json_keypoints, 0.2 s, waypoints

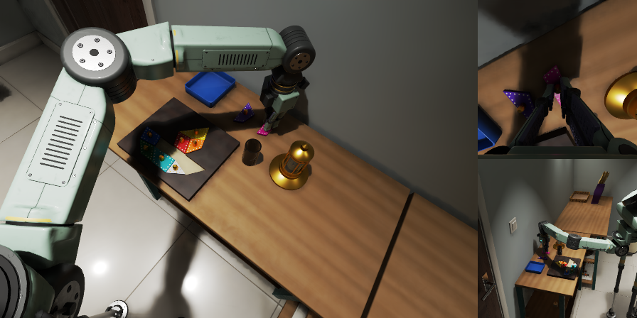R 761 -280 31, 0 0 -100, -75 -67 0, 10. Base. Camera 304 -237 603, 48 2 -88, 23 -97 10
{"arm": {"points": [761.6, -279.6, 150.6, 772.7, -269.5, 30.6, 750.0, -289.7, 30.6]}, "base": [0.0, 0.0, 0.000]}

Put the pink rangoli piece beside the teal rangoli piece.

{"arm": {"points": [761.5, -279.5, 163.1, 771.2, -270.9, 43.1, 751.5, -288.5, 43.1]}, "base": [0.0, 0.1, 0.000]}
